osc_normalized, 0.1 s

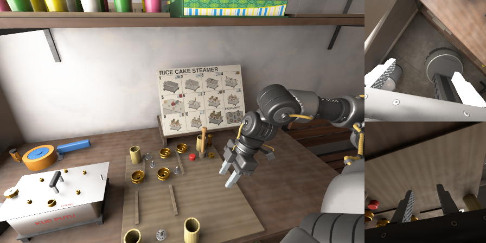R 356 -387 86, 14 28 -95, -91 42 0, 44. L 361 396 281, 0 0 -100, 10 -99 0, 110. Base. Head -34 32. Camera 124 -50 541, 70 -48 -52, -56 -83 0

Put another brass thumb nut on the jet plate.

[0.060, -0.105, 0.014, 0.000, 0.000, 0.000, 0.20, 0.000, 0.000, 0.000, 0.000, 0.000, 0.000, -1.00, 0.000, 0.000, 0.000, 0.000, 0.000]
